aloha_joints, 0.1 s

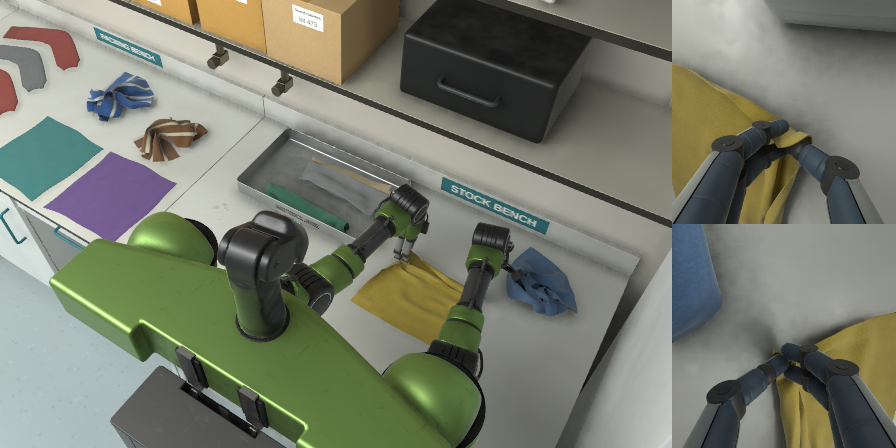R joints -11 37 60 -7 -70 -166, 696 -110 31, -21 0 -98, -98 4 21, 0, tips 0 -4 145, 12 6 147, -12 6 146. L joints -11 37 61 -8 -70 -165, 693 108 31, -21 1 -98, 98 6 -21, 0, tips 0 2 145, 12 -4 147, -12 -1 146. Torso joints 696. Base. Camera -278 -325 1437, 53 36 -77, 55 -84 -1
[-0.198, 0.640, 1.060, -0.142, -1.226, -2.877, 0.00, 0.000, 0.002, 0.145, 0.012, -0.004, 0.147, -0.012, -0.001, 0.146, -0.191, 0.646, 1.051, -0.127, -1.219, -2.898, 0.00, 0.000, -0.004, 0.145, 0.012, 0.006, 0.147, -0.012, 0.006, 0.146, 0.696, 0.000, 0.000, 0.000]

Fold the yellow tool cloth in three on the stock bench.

[-0.197, 0.653, 1.032, -0.147, -1.213, -2.866, 0.00, 0.000, -0.019, 0.133, 0.012, 0.016, 0.137, -0.012, 0.015, 0.138, -0.191, 0.658, 1.024, -0.128, -1.204, -2.897, 0.00, 0.000, 0.017, 0.133, 0.012, -0.012, 0.139, -0.012, -0.008, 0.139, 0.696, 0.000, 0.000, 0.000]
